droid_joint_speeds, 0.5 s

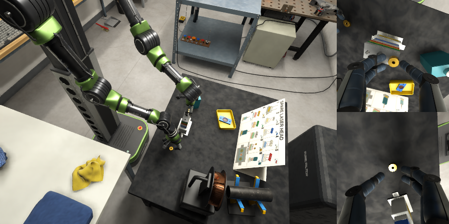R joints -7 12 60 -22 -39 -144, 573 -185 62, -3 0 -100, -96 26 3, 36, tips 0 -27 146, 12 26 146, -12 26 146. L joints -26 37 40 -30 -99 -52, 603 28 167, 4 -4 -100, -18 98 -5, 28, tips 0 23 145, 12 -23 147, -12 -22 146. Torso joints 843. Base. Camera 664 -604 1054, -16 53 -83, 94 34 4

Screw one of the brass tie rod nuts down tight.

[0.00, 0.00, 0.00, 0.00, 0.00, 0.00, 0.71, 0.000, 0.000, 0.000, 0.000, 0.000, 0.000, 0.000, 0.000, 0.000, 0.21, 0.07, -0.11, 1.21, -0.15, 1.95, 0.77, 0.000, 0.003, 0.003, 0.000, 0.000, 0.000, 0.000, -0.001, 0.002, 0.000, 0.000, 0.000, 0.000]
